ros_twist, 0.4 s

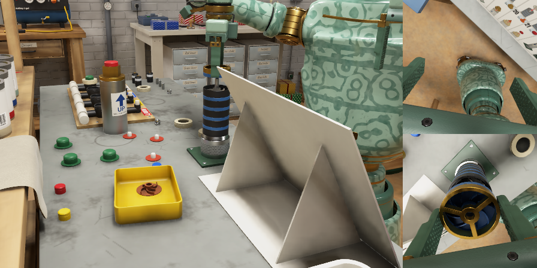R 508 -223 236, 0 -1 -100, -85 -53 0, 67. L 526 220 305, 0 0 -100, 0 -100 0, 110. Base. Camera 1263 372 430, -71 -61 -36, -65 76 1

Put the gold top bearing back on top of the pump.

right_twist: {linear: {x: 0.000, y: 0.001, z: -0.058}, angular: {x: 0.00, y: 0.00, z: 0.00}}
right_gripper: {position: 0.057}
left_twist: {linear: {x: 0.000, y: 0.000, z: 0.000}, angular: {x: 0.00, y: 0.00, z: 0.00}}
left_gripper: {position: 0.110}
cmd_vel: {linear: {x: 0.000, y: 0.000}, angular: {z: 0.000}}
